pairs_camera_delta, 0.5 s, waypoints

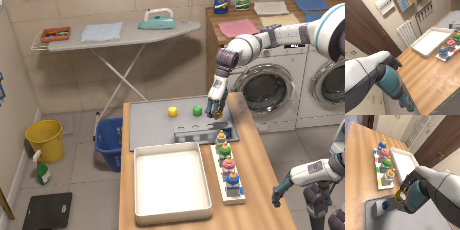R 211 -14 1836, 5 78 62, -58 53 -62, 42, tips 21 27 153, 30 89 155, 5 89 155. L 381 248 1154, 6 80 60, 99 3 -14, 119, tips 21 14 152, 30 -130 154, 6 -130 154. Base. Camera 1268, -6 -80 -60

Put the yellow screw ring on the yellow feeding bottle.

R: position x=+6 y=+25 z=-91 rotation rx=-1.7 ry=-22.8 rz=-17.0 grip=-15 thumb thumb_x=+1 thumb_y=+16 thumb_z=-3 index index_x=+0 index_y=-11 index_z=-2 middle middle_x=+0 middle_y=-6 middle_z=-2 | L: position x=+0 y=+0 z=+0 rotation rx=+0.1 ry=+0.0 rz=+0.1 | base forward=+0 left=+0 turn_left=+0.0
